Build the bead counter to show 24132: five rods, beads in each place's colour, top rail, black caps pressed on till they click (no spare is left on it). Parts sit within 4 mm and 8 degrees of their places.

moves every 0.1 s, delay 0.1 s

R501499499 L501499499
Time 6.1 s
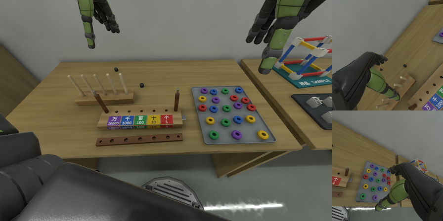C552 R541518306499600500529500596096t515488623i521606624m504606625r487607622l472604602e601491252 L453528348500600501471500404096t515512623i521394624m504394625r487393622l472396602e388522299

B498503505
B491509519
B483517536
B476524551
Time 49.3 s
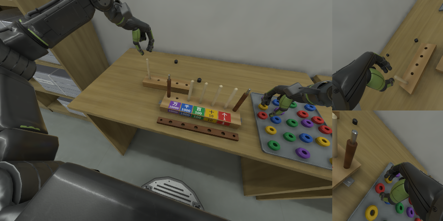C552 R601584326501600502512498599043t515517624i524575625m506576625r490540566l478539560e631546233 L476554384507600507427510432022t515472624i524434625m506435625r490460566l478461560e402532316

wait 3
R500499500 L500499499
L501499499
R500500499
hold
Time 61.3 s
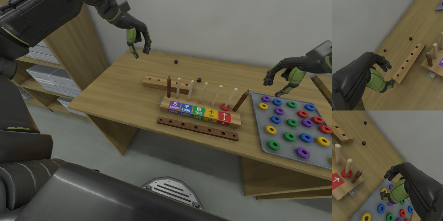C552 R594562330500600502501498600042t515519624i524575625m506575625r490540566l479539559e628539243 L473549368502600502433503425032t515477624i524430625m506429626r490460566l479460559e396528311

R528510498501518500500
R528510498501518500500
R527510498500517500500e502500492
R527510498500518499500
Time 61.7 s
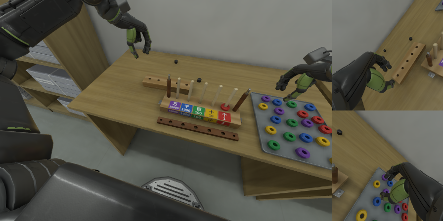C552 R606567329501600503527497596042t515519624i524575625m506575625r490540566l479539559e630541238 L473549368502600502433503425032t515477624i524430625m506429626r490460566l479460559e396528311

R527509498500518499500
R528510497500517500500
R529511497500517500500
R530511498500518499500
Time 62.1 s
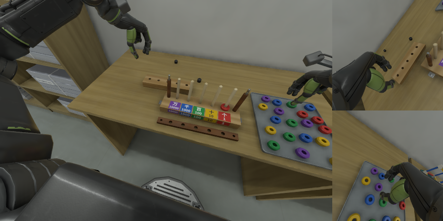C552 R619572329501600502552497585042t515519624i524575625m506575625r490540566l479539559e630542236 L473550368502600502433503425032t515477624i524430625m506429626r490460566l479460559e396528311

R532512498500518499500
R533512498500517500500
R537513497500517500500
R538514497500517499500
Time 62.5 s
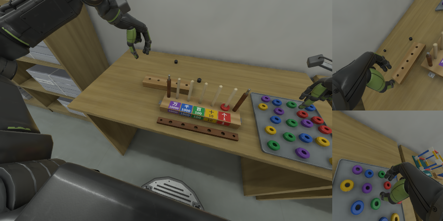C552 R633578328501600502573498569042t515519624i524575625m506575625r490540566l479539559e630544237 L473550368502600502433503425032t515477624i524430625m506429626r490460566l479460559e396528311

R533512497500513499500
R524509498500508499500e499500500
R513504498501504500500
hold
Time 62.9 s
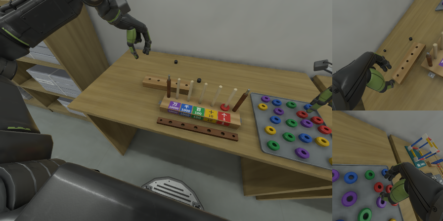C552 R646584327502600501584498555042t515519624i524575625m506575625r490540566l479539559e630546237 L473550368502600502433503425032t515477624i524430625m506429626r490460566l479460559e396529311

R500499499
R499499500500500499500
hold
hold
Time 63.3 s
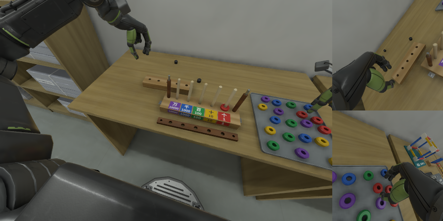C552 R647584327502600502584497554042t515519624i524575625m506575625r490540566l479539559e630546237 L473550368502600502433503425032t515477624i524430625m506429626r490460566l479460559e396529311

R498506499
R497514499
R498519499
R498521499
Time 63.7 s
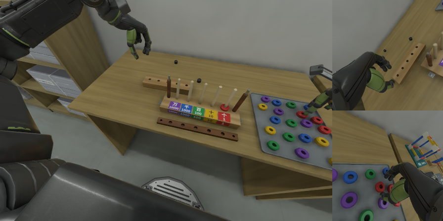C552 R646588327502600502584497554042t515519624i524575625m506575625r490540566l479539559e630547237 L473550368502600502433503425032t515477624i524430625m506429626r490460566l479460559e396529311

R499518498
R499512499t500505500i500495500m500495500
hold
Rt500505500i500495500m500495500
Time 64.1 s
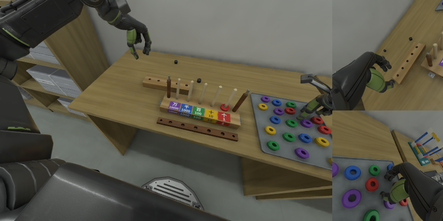C552 R646595327502600502584497554037t514521624i524572625m506573625r490540566l479539559e630549236 L473550368502600502433503425032t515477624i524430625m506429626r490460566l479460559e396529311

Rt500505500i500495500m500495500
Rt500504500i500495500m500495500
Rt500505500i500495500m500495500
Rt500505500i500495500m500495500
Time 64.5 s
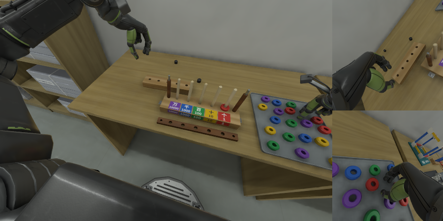C552 R646595327502600502584497554025t515526625i524566625m506566625r490540566l479539559e630549236 L473550368502600502433503425032t515477624i524430625m506429626r490460566l479460559e396529311

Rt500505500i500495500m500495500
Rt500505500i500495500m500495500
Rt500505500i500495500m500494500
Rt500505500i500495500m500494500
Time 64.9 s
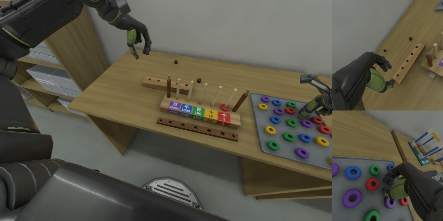C552 R646595327502600502584497554013t515532625i524559625m506560626r490540566l479539559e630549236 L473550368502600502433503425032t515477624i524430625m506429626r490460566l479460559e396529311

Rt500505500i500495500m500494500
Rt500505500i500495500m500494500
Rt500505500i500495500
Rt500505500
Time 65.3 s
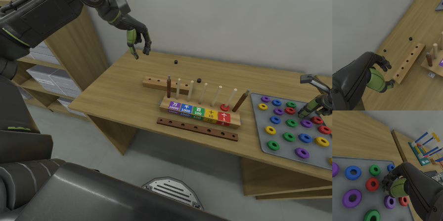C552 R646595327502600502584497554000t515538625i524553626m506552626r490540566l479539559e630549236 L473550368502600502433503425032t515477624i524430625m506429626r490460566l479460559e396529311

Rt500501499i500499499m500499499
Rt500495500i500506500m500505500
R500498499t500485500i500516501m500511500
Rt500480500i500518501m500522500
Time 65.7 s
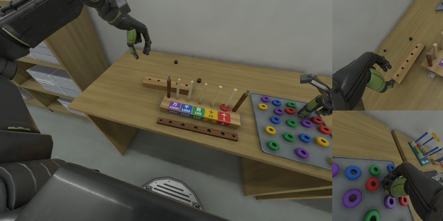C552 R646595327502600502584497554002t515537625i524555625m506554625r490540566l479539559e630549236 L473550368502600502433503425032t515477624i524430625m506429626r490460566l479460559e396529311

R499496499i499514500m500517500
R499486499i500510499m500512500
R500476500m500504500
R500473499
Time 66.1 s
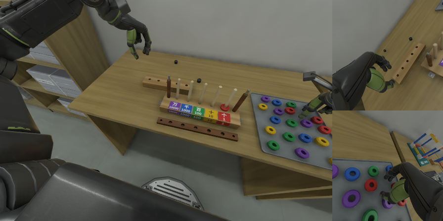C552 R646591327503600502584497554039t515520624i524573625m507574626r490540566l479539559e630549236 L473550368502600502433503425032t515477624i524430625m506429626r490460566l479460559e396529311

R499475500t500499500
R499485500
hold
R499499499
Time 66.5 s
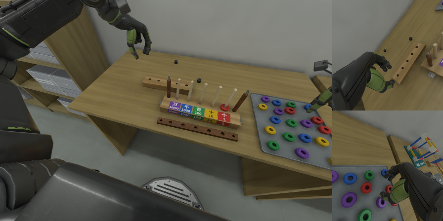C552 R646583327502600502584497554041t515519624i524575625m507575625r490540566l479539559e630546237 L473550368502600502433503425032t515477624i524430625m506429626r490460566l479460559e396529311

hold
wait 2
R496501502500507500500e498497508 Le501500500
R492503504500514500500
R490502504500516500500
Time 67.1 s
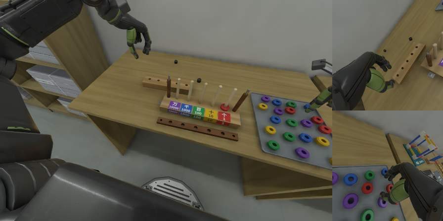C552 R645583328502600502588497548041t515519624i524575625m507575625r490540566l479539559e630545238 L473549368502600502433503425032t515477624i524430625m506429626r490460566l479460559e396528311

R492502503500517500500
R493502503500517500500
R493502503500517500500
R493502503500517499500
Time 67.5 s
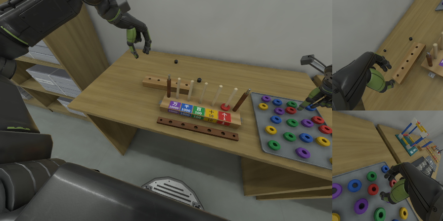C552 R642585330502600501597498525041t515519624i524575625m507575625r490540566l479539559e627545246 L473549368502600502433503426032t515477624i524430625m506429626r490460566l479460559e396528311

R493502502500516499500
R493502502500516500500
R493502503500517500500
R493504503500517500500e490499521
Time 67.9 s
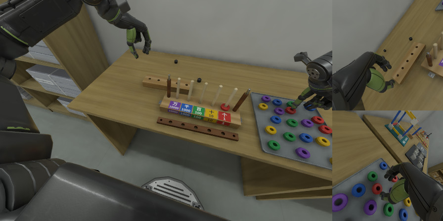C552 R639586331503600500600497499041t515519624i524575625m507575625r490540566l479539559e624546255 L473549368502600502433503425032t515477624i524430625m506429626r490460566l479460559e396528311

R493507503500515500500
R495511501500510500500
R498514500500505500500
R503510498
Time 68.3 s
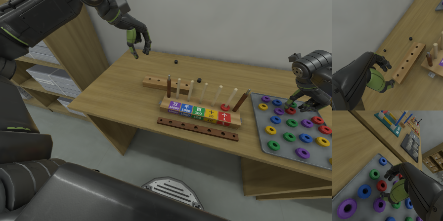C552 R637591332502600499598498480041t515519624i524575625m507575625r490540566l479539559e621547262 L473550368502600502433503425032t515477624i524430625m506429626r490460566l479460559e396528311

R506504498
R505504498
R501506499t500505500i500495500m500495500
hold
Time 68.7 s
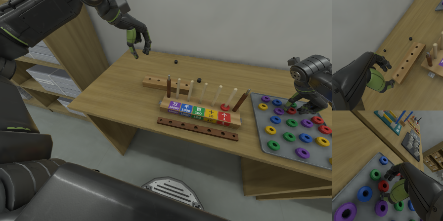C552 R638594332502600500598498479041t515519624i524575625m507574625r490540566l479539559e620549262 L473550368502600502433503425032t515477624i524430625m506429626r490460566l479460559e396528311

Rt500505500i500495500m500495500
Rt500504500i500495500m500494500
Rt500499500i499500500
Ri500501500m500497500
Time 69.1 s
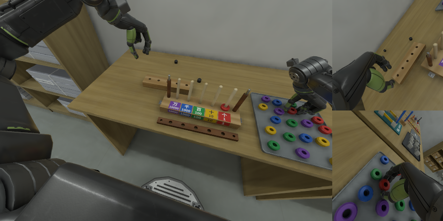C552 R638595332502600500598498479030t515523625i524569626m507567626r490540566l479539559e620550262 L473550368502600502433503425032t515477624i524430625m506429626r490460566l479460559e396528311

Rt501507499i500497500m500498499
R500497499t501513497i500494499m500497498r500500497l500500498
R500487499t500508499i499496499m500499499
R499475499500499500500t500508499i499496499m500497499r500500497l501500497
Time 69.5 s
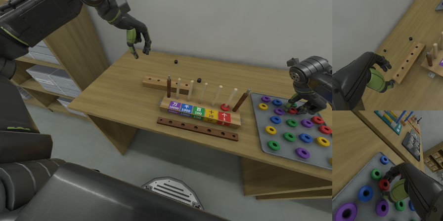C552 R638594332502600499598498479028t515525624i524569626m507567625r490540564l479539558e620549261 L473550368502600502433503425032t515477624i524430625m506429626r490460566l479460559e396528311

R494467499500495500500t500509499i499495499m500496499r500500497
R489463499500490500500t501510498i499494499l501501497
R483469499500486500500r500500497e503484494
R479478499500483500500m499495498l500500498
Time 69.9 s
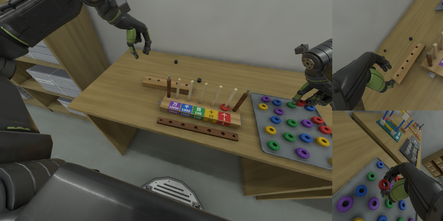C552 R635580332502600500599498490028t515525625i524569626m507567625r491540561l479540555e621545260 L473550368502600502433503425032t515477624i524430625m506429626r490460566l479460559e396528311

R478483499500482500500r499500497l500500498
R479485499500483500500t501510497l500500498
R480487499500483501500t501511497i500493498r500501498l500501498
R481488499500482501500
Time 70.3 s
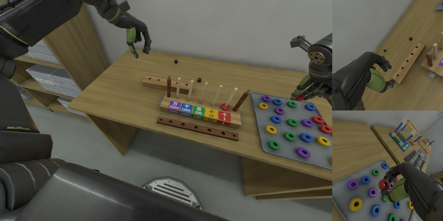C552 R626573332503600501599497516028t515525624i523569626m506566625r490540558l479540552e623540257 L473549368502600502433503425032t515477624i524430625m506429626r490460566l479460559e396528311

R482488499500482500500l500501499
R482488499500483500500r499501499l500501499
R482488499500483501500t501512497
R483489499500483501500r499501499
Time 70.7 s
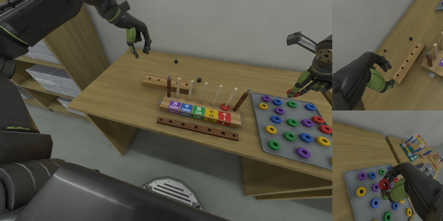C552 R617568332503600501591497542028t515525624i524569625m506566625r490542557l478541551e624539254 L473549368502600502433503425032t515477624i524430625m506429626r490460566l479460559e396528311

R484489499500483500500
R484489499500482500500t501513497r500501499
R484490499500482500500i498493498m500495498
R484490499500483501500i498492498e502496494
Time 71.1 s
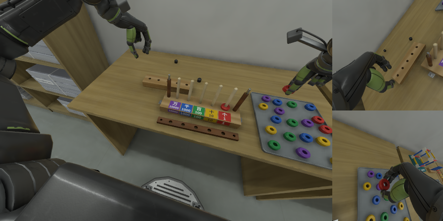C552 R610563332502600502576497565027t515525624i524569625m506566625r490542556l478541551e625538251 L473549368502600502433503425032t515477624i524430625m506429626r490460566l479460559e396528311

R484490499500483501500e502495494
R484490499500483500500
R483491499500483500500
R483492499500483501500
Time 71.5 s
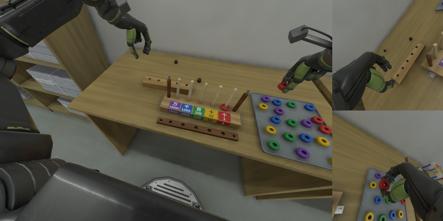C552 R603560332502600502556497583027t515525624i523569625m506566625r490543556l478541551e626537249 L473550368502600502433503425032t515477624i524430625m506429626r490460566l479460559e396528311

R484492499500482500500
R484492498500482500500
R483492498500483501500
R482493499500483501500
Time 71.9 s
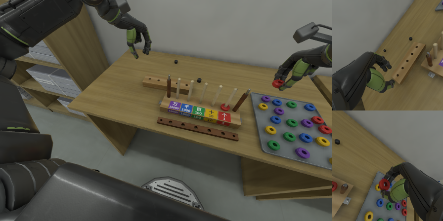C552 R596557332501600502532498595027t515525624i523569625m506566625r490543556l478541551e626537248 L473550368502600502433503425032t515477624i524430625m506429626r490460566l479460559e396528311

R482493499500483500500
R481493499500483500500
R480494499500482501500
R480494499500482501500
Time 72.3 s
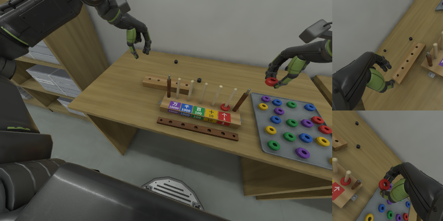C552 R587554332500600502506498600027t515525624i523569625m506566625r490543556l478541551e626537249 L473550368502600502433503425032t515477624i524430625m506429626r490460566l479460559e396528311

R480494499500483500500e498496504
R479494499500483500500e497496506
R477494499500483501500
R475496499500483501500
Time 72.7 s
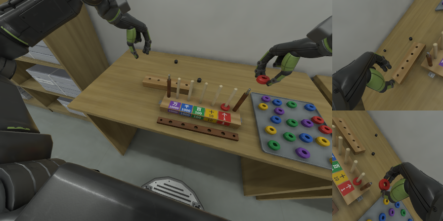C552 R578552332500600502479498598027t515525624i523569625m506566625r490543556l478541551e625536251 L473549368502600502433503425032t515477624i524430625m506429626r490460566l479460559e396528311

R473496499500482500500t500513497m500495499
R471496498500483500500
R473497498500486500500
R478498499501489501500
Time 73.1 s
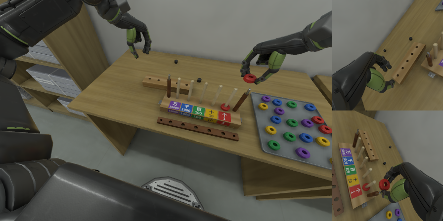C552 R566551331499600502455498589027t514525624i523569625m506566625r490543556l478541551e622536257 L473549368502600502433503425032t515477624i524430625m506429626r490460566l479460559e396528311

R487499499500494501500
hold
R500499499500500500500
R501499499
hold
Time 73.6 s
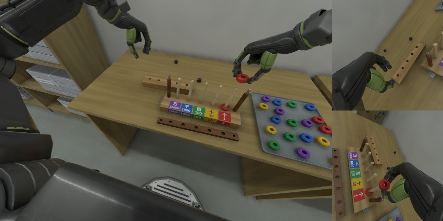C552 R561550331499600502448498585027t514525624i523569625m506566625r490543556l478541551e621536261 L473549368502600502433503425032t515477624i524430625m506429626r490460566l479460559e396528311

hold
hold
R501499498
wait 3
R501507500
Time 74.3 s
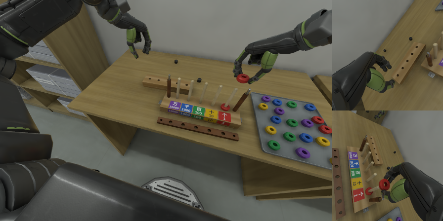C552 R562550331499600502448498585027t514525624i523569625m506566625r490543556l478541551e621536260 L473549368502600502433503425032t515477624i524430625m506429626r490460566l479460559e396528311

R501515501
R502518501501500501500
R501518500
R501519499
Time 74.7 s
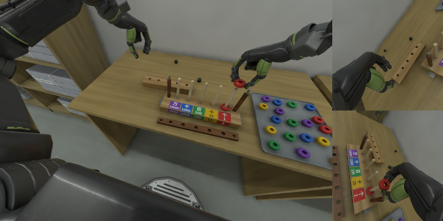C552 R562557332498600502448497585027t514525624i523569625m506566625r490543556l478541551e622539259 L473549368502600502433503425032t515477624i524430625m506429626r490460566l479460559e396528311

R500521499
R499525499e503509495
R500531498e504510493
R500533498
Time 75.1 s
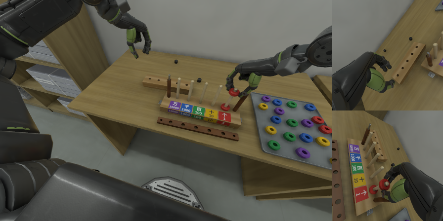C552 R562568332498600503448497585027t514525624i523569625m506566625r490543556l478541551e623544257 L473549368502600502433503425032t515477624i524430625m506429626r490460566l479460559e396528311

R500532499
R500527499
R500520498t501510498i500494499m500496499
R500511499t500503500i500498500m500499500
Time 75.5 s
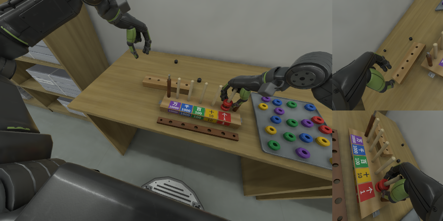C552 R562581332498600502448497585027t514525624i523569625m506566625r490543556l478541551e624550255 L473549368502600502433503425032t515477624i524430625m506429626r490460566l479460559e396528311

R500503499t500499500i500501500m500501500
R500500499t500497500i499503500m500503500
Rt500495500i500505500m500505500
Rt501495500i500505500m500508500r500500503l500500503
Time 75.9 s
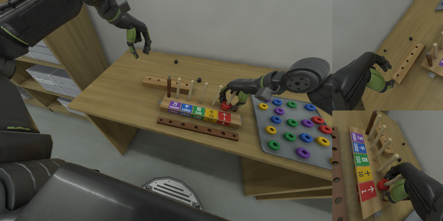C552 R562583332498600503448497585033t514522624i523571625m506569626r490543556l478541551e624551254 L473549368502600502433503425032t515477624i524430625m506429626r490460566l479460559e396528311

Rt501497500i500502500m500505500r500499503l500499503
R500497499r500498507l501498506
R500487499r500499503l500499503
R500474499r500500502
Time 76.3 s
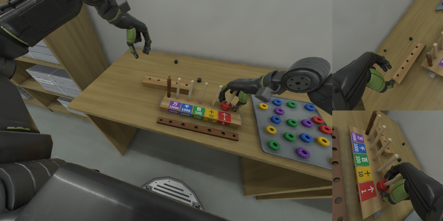C552 R562582332498600502448497586041t515519624i523574625m506575626r490541561l478540556e624551254 L473549368502600502433503425032t515477624i524430625m506429626r490460566l479460559e396528311

R500461500r500500502l500500502
R500452500
R501447499r500500502e494475510
R504449497r500500502l501500501e496475505
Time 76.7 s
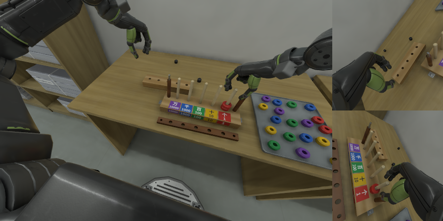C552 R562565332498600503448497585041t515519624i523574625m506575626r490541563l478540558e623545257 L473549368502600502433503425032t515477624i524430625m506429626r490460566l479460559e396528311

R516460489500501500500l501500501
R530475480500502500500
R540492475500503500500r500499501l500500501
R542508473499503500500
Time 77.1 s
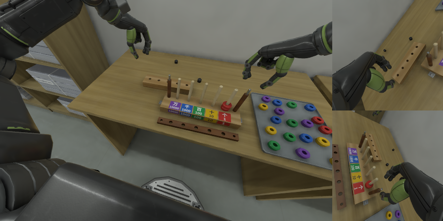C552 R571550326498600503450496586041t515519624i523574625m506575626r490541565l479540559e625538253 L473550368502600502433503425032t515477624i524430625m506429626r490460566l479460559e397528311

R539523474499504500500
R534532477500504499500
R530537479500504499500
R528539481500504499500
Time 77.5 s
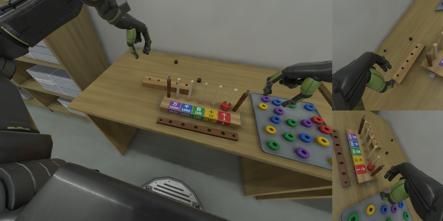C552 R587562316498600503455497589041t515519624i523574625m506575626r490540566l478540559e630544235 L473550368502600502433503425032t515477624i524430625m506429626r490460566l479460559e396528311

R526540482500504500500
R523538484499503500500
R517530487
R512521491500501499500
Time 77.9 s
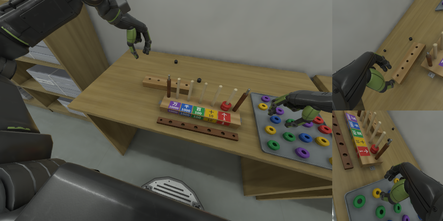C552 R598579309499600502460498592041t515519624i523574625m506575626r490540566l478540559e631548218 L473550369502600502433503425032t515477624i524430625m506429626r490460566l479460559e396528311

R506510495
R501503498
hold
hold
